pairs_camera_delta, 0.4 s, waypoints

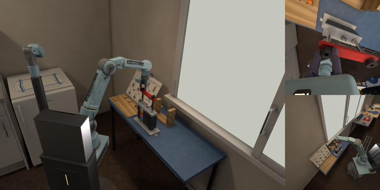R 18 -49 1630, -3 86 51, 91 23 -34, 28. Base. Camera 1108, 3 -86 -50

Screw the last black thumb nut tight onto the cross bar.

position x=-5 y=+2 z=-6 rotation rx=-1.5 ry=+28.1 rz=+16.8 grip=-28 | base forward=+0 left=+0 turn_left=+0.0
